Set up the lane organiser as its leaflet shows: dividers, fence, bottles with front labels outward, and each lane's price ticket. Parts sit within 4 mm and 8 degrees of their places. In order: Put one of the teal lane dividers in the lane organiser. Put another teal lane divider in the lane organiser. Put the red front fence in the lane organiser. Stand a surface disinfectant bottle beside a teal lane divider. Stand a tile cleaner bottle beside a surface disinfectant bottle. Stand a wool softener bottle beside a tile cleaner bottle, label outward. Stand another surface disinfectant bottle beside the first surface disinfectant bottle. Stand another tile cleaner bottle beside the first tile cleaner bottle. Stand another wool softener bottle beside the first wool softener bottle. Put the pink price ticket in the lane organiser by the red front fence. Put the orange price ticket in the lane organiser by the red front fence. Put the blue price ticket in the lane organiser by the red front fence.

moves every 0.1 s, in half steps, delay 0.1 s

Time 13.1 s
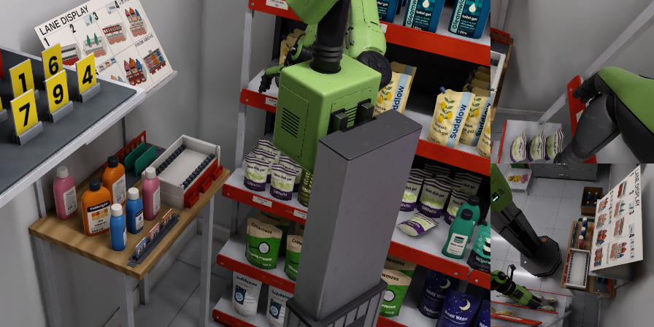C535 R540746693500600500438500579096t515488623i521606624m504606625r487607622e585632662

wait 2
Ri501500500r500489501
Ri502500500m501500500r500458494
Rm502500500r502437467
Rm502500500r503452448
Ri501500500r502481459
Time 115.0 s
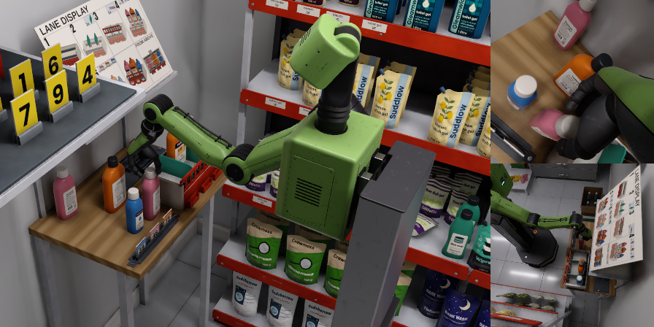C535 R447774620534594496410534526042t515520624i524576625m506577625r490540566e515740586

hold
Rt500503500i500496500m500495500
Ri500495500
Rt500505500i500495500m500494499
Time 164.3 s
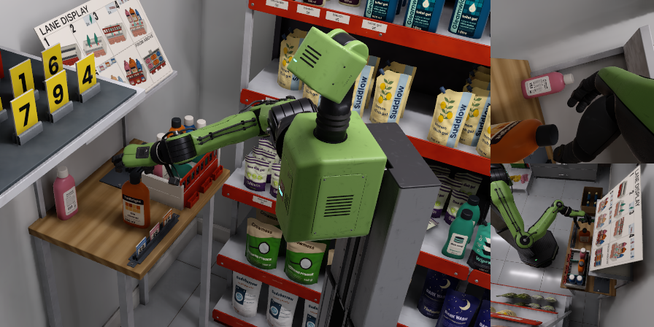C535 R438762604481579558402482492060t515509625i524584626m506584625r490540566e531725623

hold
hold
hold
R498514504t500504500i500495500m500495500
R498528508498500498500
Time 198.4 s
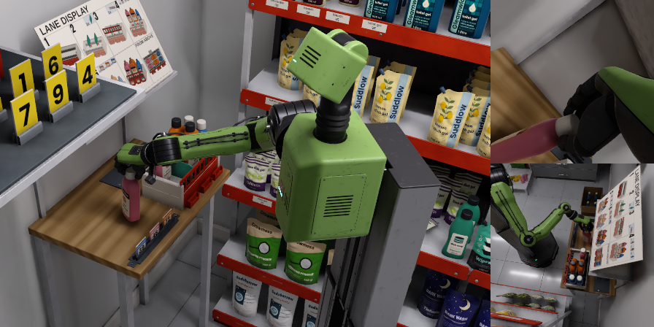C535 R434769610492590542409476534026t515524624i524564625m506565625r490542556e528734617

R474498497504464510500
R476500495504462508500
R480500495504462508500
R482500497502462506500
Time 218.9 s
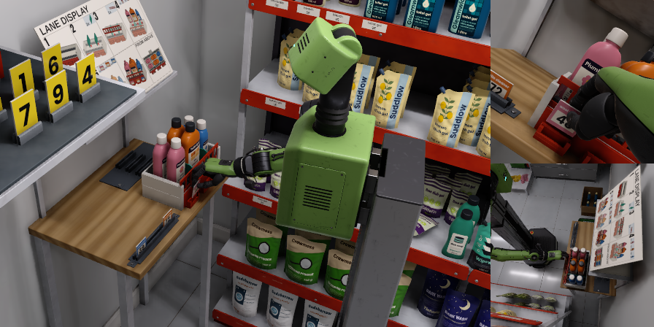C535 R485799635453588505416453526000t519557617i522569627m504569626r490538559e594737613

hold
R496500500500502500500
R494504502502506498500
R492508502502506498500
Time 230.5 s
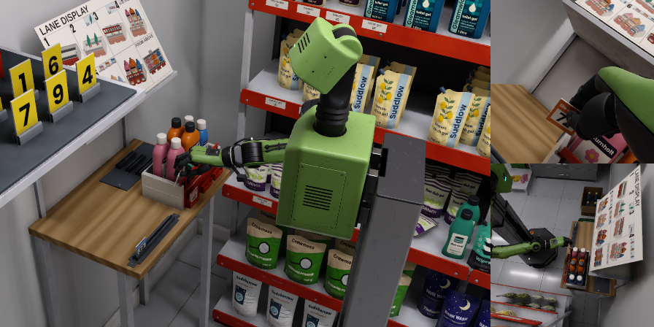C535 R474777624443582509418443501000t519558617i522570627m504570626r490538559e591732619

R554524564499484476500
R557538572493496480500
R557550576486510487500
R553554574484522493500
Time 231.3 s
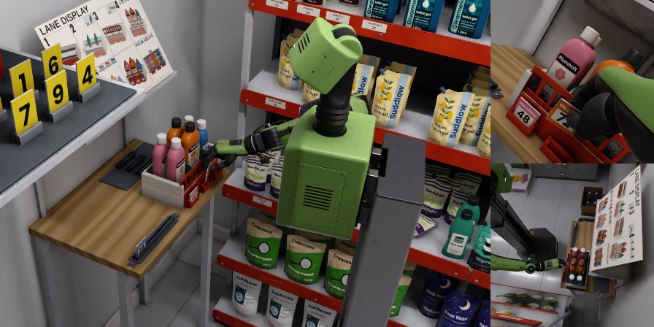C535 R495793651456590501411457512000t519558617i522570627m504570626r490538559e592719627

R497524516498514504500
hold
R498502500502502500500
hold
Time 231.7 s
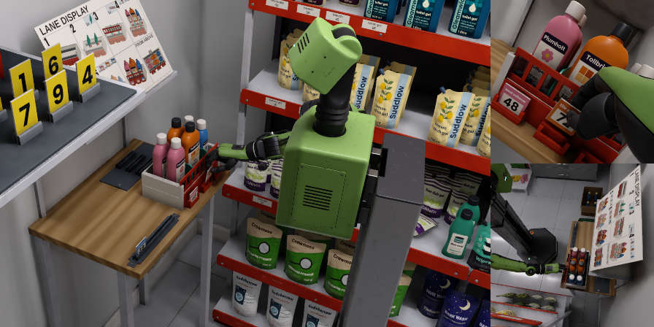C535 R495798655454589504414454524000t519558617i522570627m504570626r490538559e592727622

hold
R496500500502504498500
R494504502502506496500
R494508502504508496500
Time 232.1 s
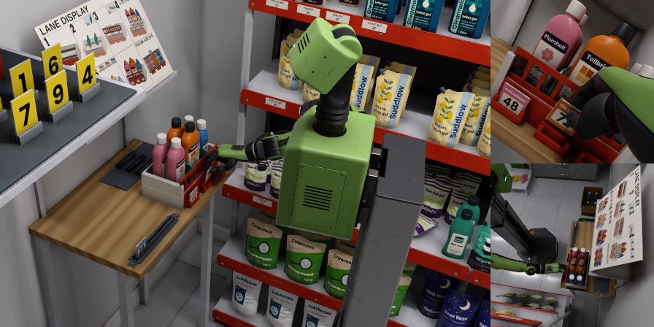C535 R495799655454589505414454524000t519558617i522570627m504570626r490538559e592727622

R494510502504508498500
R496508500
hold
Rt499501499m500499499
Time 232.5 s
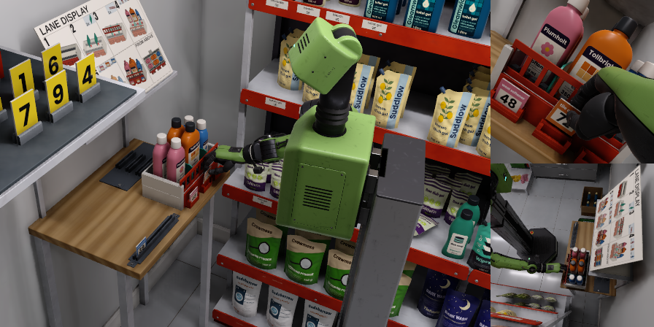C535 R494800656456589509415455528000t519558617i522570627m504569626r490538559e591730620

hold
Rt498501500m500498499
R500502498502500498500t498501499
R500504498
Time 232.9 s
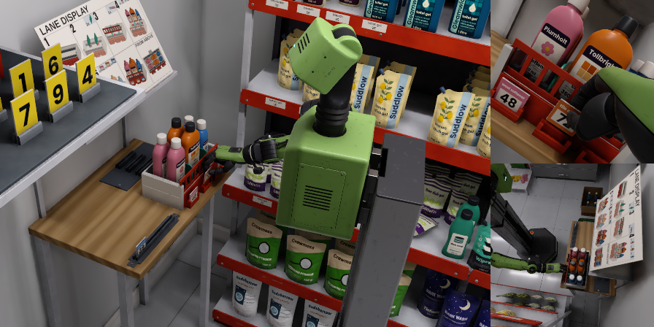C535 R494800656456589509415455528000t519557617i522570627m504569625r490538559e591730620

R502508498t499502499m499499500
R502510498502502500500
R500512498
R500510500502502502500
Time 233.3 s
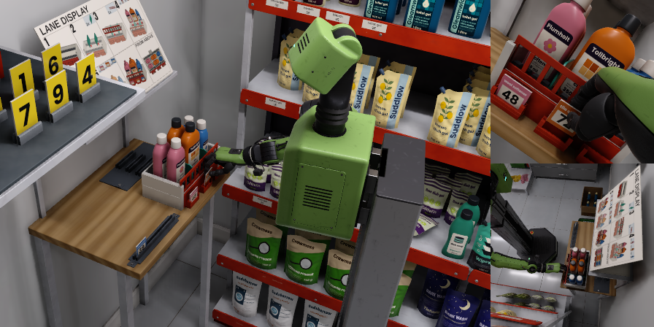C535 R494802656456589510415455527000t518556617i521569627m503569625r490538559e591731619

R500508500
hold
hold
R500500498
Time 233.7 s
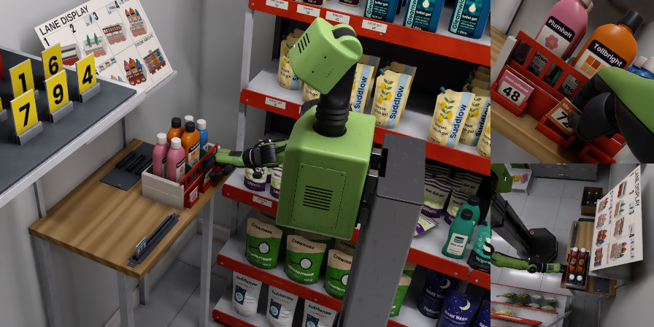C535 R494803656456589511415454528000t517557617i521570627m503569625r490538559e591733618

R500498498
R500494498500498498500
R500488498498498498500
R500484500498498498500
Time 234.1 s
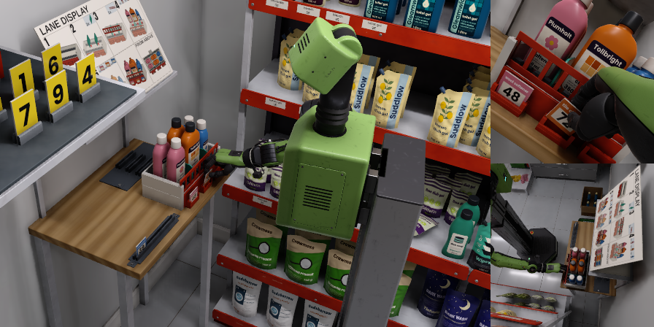C535 R494803656456589511415455527000t517557617i521570627m503569625r490538559e591733618

R500484502498498498500
R500490500
hold
hold
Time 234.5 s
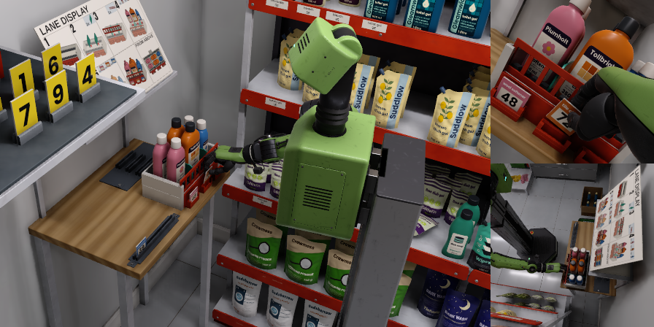C535 R494800656457590509414456527000t517557617i521570627m503569625r490538559e592729621

R498498500502502498500
R498498500504502496500
R498498500506502494500
R498500500506502494500
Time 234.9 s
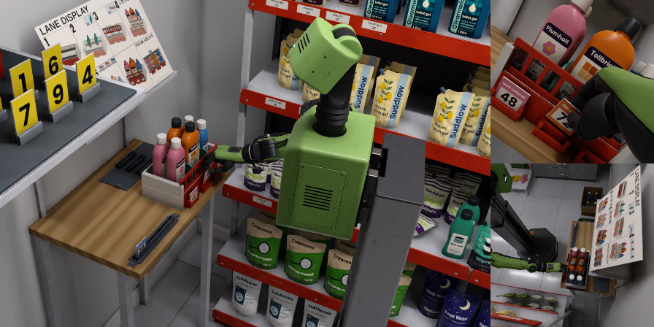C535 R494800656459590511414457527000t517557617i521570627m503569625r490538559e592729621

R496500500504504494500t503502499m501500500
R496500500504504494500t504503498m502501500
R496500500506502494500t504503498m502502500
R496500498504502494500m502503500
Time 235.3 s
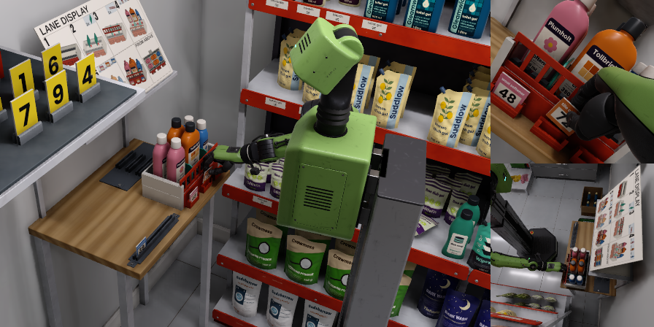C535 R494800656463591516413459528000t519557617i522570627m504568625r490538559e592729621

Rt502504498m501504500
Rt500504498m500505500
R496498498500498498500
Rt498501499m499502500
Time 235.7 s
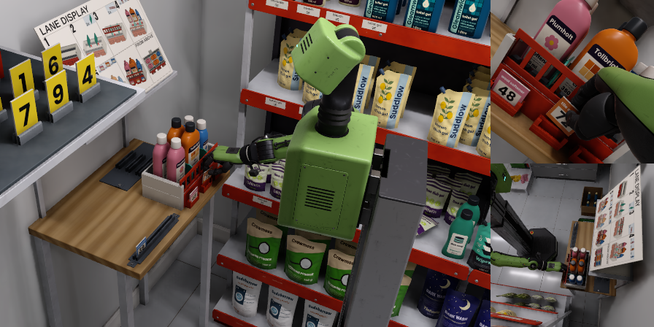C535 R494801656463591519413459528000t520557617i522570627m505567625r490538559e591731620

Rt497502499m498504501
R500496498t496502499m498506501
R506494498496500492500t496504499m498506501
R510492498494498490500t497505498m500505500
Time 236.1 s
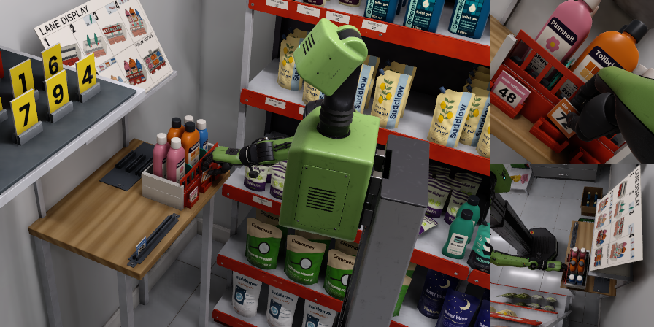C535 R493801656461590520414457527000t518556617i521570627m503564625r490538559e590733619

R510492498t498506498m501504500
hold
hold
hold
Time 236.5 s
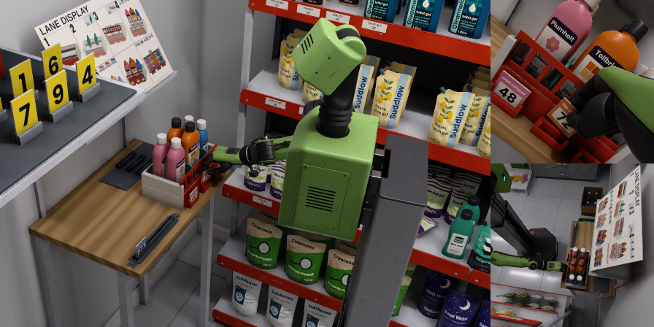C535 R493801656462591518413458527000t517557618i521570627m504565625r490538559e591732619

R508492496
R508490496496498492500
R510490496496498492500t502501498m501504500
R508488496t503499498m501504499
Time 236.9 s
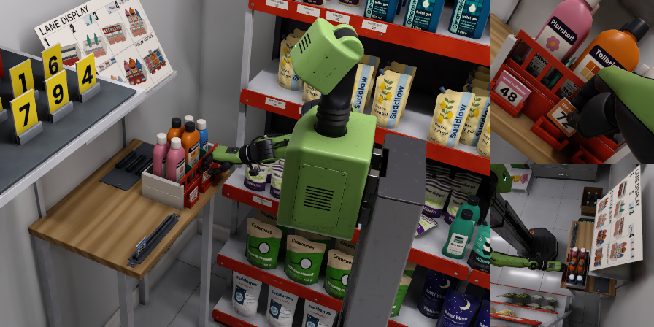C535 R493800656464591518412460527000t517557618i521571627m504566626r490538559e591730620

Rt503498498
Rt502500497m500504499
R504496498t501503498m500504500
Rt499505498i500497500m499502501
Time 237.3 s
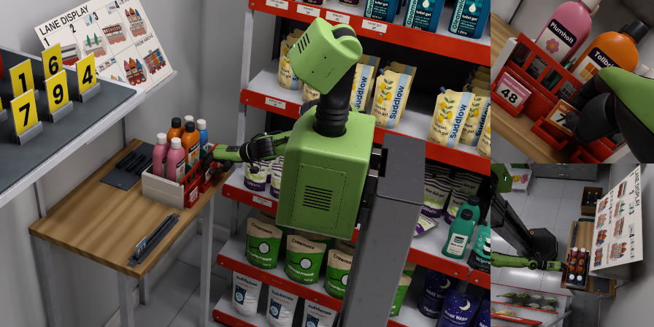C535 R494799655466592516411462527000t521555616i521568627m505570624r490538559e592727622

R504500498500500498500
R502500498
Rt499502501m500497500
Rt499506499
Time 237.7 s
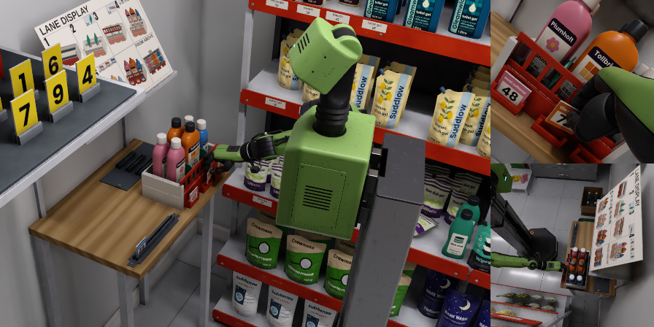C535 R495799655467593516411463527000t519557616i522569628m504572626r490538559e592726623

R498498496500498500500
R497484480500488500500t499506498m501496499
R494470460500478500500t498504498m501494499
R486456443498472500500t498503498m501493498
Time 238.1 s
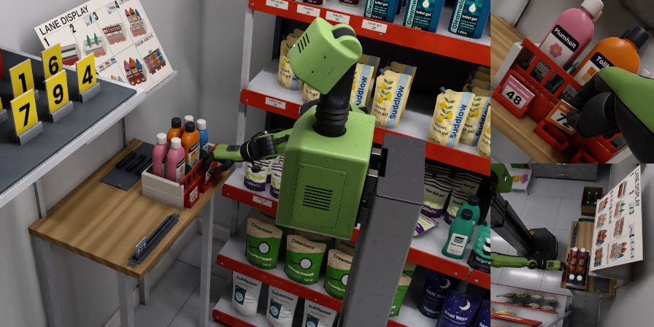C535 R494797653466593515410463522000t519558617i522570628m504570626r490538559e593725623

R478448433498468500500
R469438431496468502500
R459434432496472506500
R450432438494478510500
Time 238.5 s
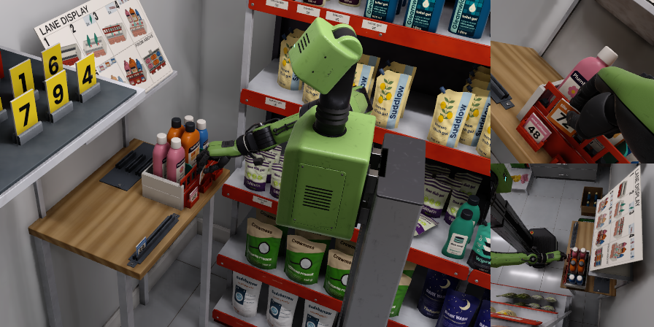C535 R489786639463593505407462502000t519557617i521570628m505567625r490538559e591713630

R448430444493484514500
R448428446491488520500
R448426446489490522500
R452428446489490524500
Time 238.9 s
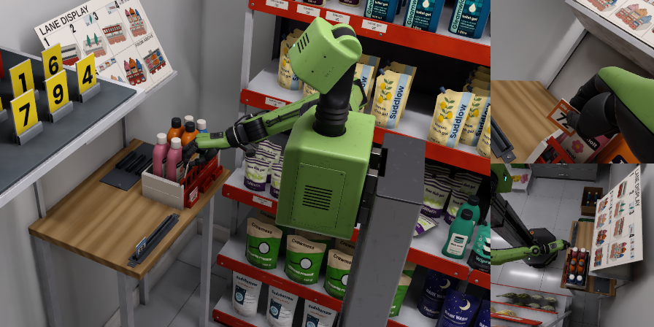C535 R478771626452588496412452494000t519557617i521570628m505567625r490538559e587708633

R458434448489492524500
R468444455489494520500
R477458465491496516500
R489478482
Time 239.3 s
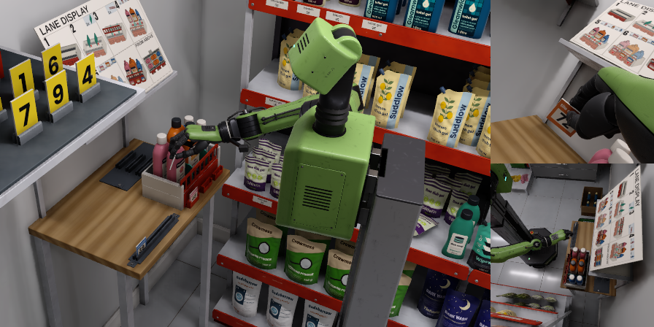C535 R469757616441579487420440494000t519557617i521570628m505567625r490538559e586712633

R496492494
hold
R500500500498500500500
hold
hold
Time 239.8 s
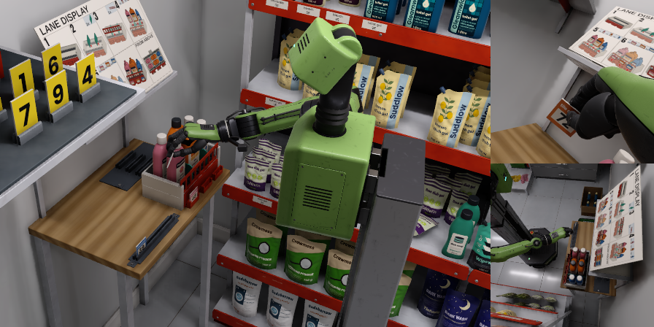C535 R468755615439578485422438495000t519557617i521570628m505567625r490538559e586714632

hold
B500500498
B500500496
hold
hold
